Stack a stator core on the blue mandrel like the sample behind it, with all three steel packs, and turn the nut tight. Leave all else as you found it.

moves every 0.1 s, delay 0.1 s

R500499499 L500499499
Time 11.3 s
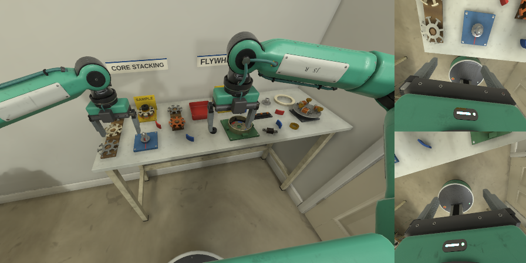C544 R525580339500600500599500511110e614538321 L430596348500600500599500513110e359553290

B504499500
B515496500
B529491500
B540488500
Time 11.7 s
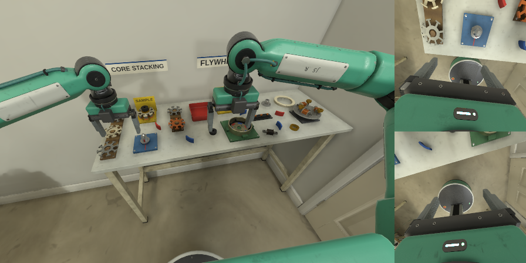C543 R525580339500600501599500511110e614538322 L430596349500600500599500513110e359554290

B545487500
B542488500
B535490500
B521494500
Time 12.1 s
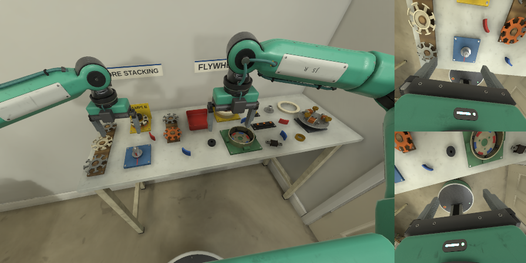C544 R525581338500600500599500511110e614538318 L430597348500600499599500513110e359553287

hold
hold
hold
hold
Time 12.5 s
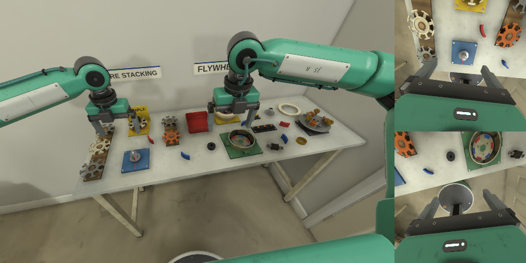C543 R525580338500600500599500511110e615537321 L430596348500600500599500513110e359553290

hold
hold
hold
hold
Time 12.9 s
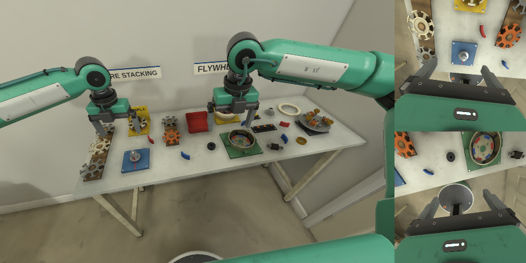C544 R525580339500600500599500511110e614538321 L430596348500600500599500513110e359553290

L507499503500502500500
L516500510500504500500
L530503519500508500500
L542507527500512500489
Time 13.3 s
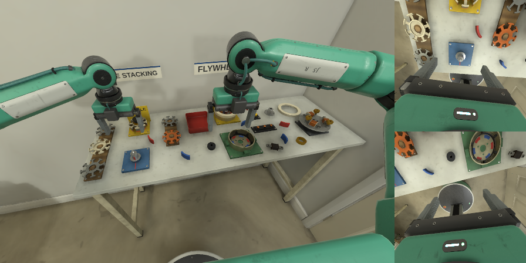C543 R525580339500600500599500511110e614538321 L434596351500600499600500509110e362553293

L551519533501516500500
L554532535501517500500e550512539
L552542533501516500500
L547543530501514500500
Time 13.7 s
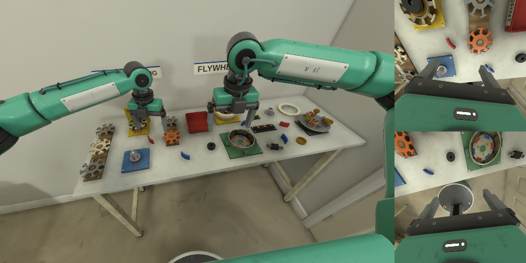C544 R525581339500600500599500511110e614538321 L456607365500600499599500486099e379557308

L534536521501510500500
L521523513501506500500
L509511506501503500500
hold
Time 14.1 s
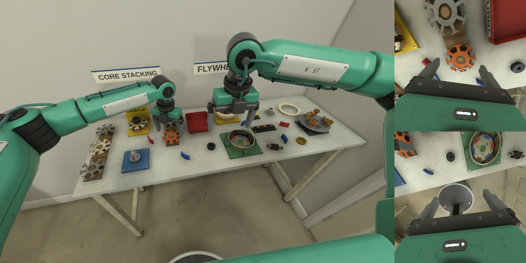C544 R525581338500600500599500511110e614538321 L469620373499600500596500473099e395564316

L499500499
hold
hold
hold
L499498499
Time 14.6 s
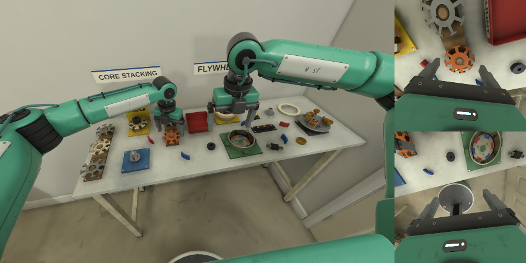C544 R525581338500600500599500511110e614538321 L469620373500600500596500473099e396564317

hold
hold
hold
L499505499
L498511499500501500500
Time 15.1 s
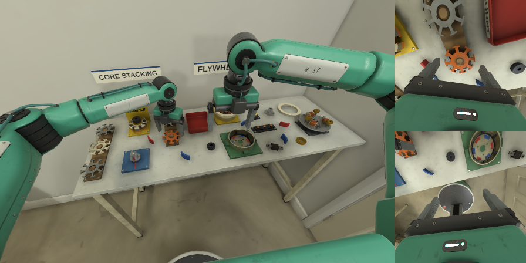C544 R525581338500600500599500511110e614538321 L469620374500600500596500473099e395564317

L498515499
L498514499
L499510498
L500504499
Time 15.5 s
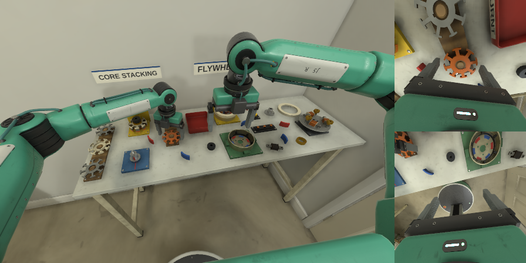C544 R525581338500600500599500511110e614538321 L468627373499600500596501472099e395567316

hold
L500499499
L500499499500500500481
hold
